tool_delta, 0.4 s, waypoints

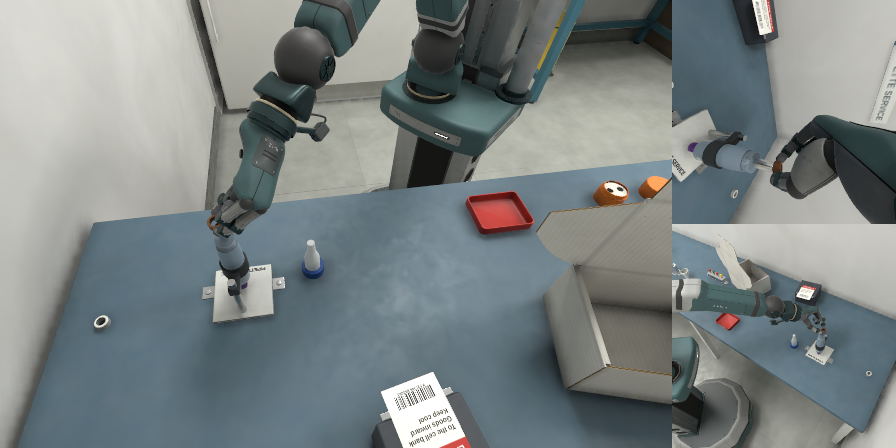R -156 384 315, -70 71 -11, 14 -2 -99, 5, tips 12 33 123, 17 61 125, 7 45 62. Base. Camera 576, 0 78 63, 100 0 0

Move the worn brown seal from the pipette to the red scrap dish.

R499500499500500500495t506508498i500493497m500500500
